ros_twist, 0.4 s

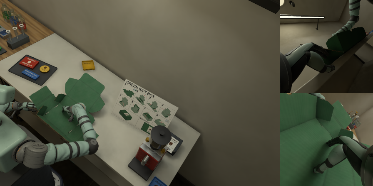R 438 -18 873, 1 3 -100, 3 100 3, 81, tips 13 -9 103, 18 90 104, 3 90 105. L 328 180 871, 56 -70 -44, -28 34 -90, 35, tips 13 -15 104, 18 -63 105, 3 -62 105. Base. Camera -137 -731 2316, 59 24 -77, 57 -80 19

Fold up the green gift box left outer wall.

right_twist: {linear: {x: 0.000, y: 0.000, z: 0.000}, angular: {x: 0.00, y: 0.00, z: 0.00}}
right_gripper: {position: 0.072}
right_thumb: {thumb_x: 0.000, thumb_y: 0.000, thumb_z: 0.000}
right_index: {index_x: 0.000, index_y: 0.000, index_z: 0.000}
right_middle: {middle_x: 0.003, middle_y: -0.001, middle_z: 0.000}
left_twist: {linear: {x: 0.020, y: -0.079, z: 0.082}, angular: {x: 0.29, y: 0.19, z: -0.34}}
left_gripper: {position: 0.035}
left_thumb: {thumb_x: 0.000, thumb_y: 0.000, thumb_z: 0.000}
left_index: {index_x: 0.000, index_y: 0.000, index_z: 0.000}
left_middle: {middle_x: 0.000, middle_y: 0.000, middle_z: 0.000}
cmd_vel: {linear: {x: 0.000, y: 0.000}, angular: {z: 0.000}}
